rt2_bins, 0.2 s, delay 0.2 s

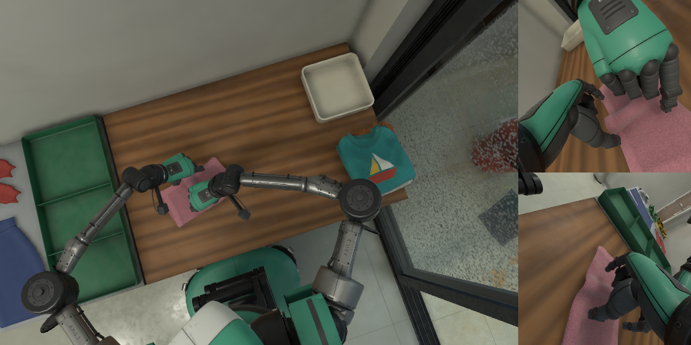R 447 -27 52, 15 3 -99, -19 98 0, 54, tips 15 0 125, 15 94 126, 6 43 74, -10 40 66, -21 39 59. L 538 0 50, 0 -2 -100, -19 98 -2, 52, tips 15 -1 125, 15 -93 126, 6 -43 74, -10 -41 66, -21 -39 60. Base. Camera 301 -155 1164, 16 -5 -99, -32 -95 0

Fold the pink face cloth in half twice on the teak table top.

0 129 125 131 128 128 128 131 128 134 128 128 122 128 128 128 128 128 128 128 128 128 128 128 131 131 125 129 128 132 128 122 128 128 133 128 128 128 128 128 128 128 128 128 128 128 128 128
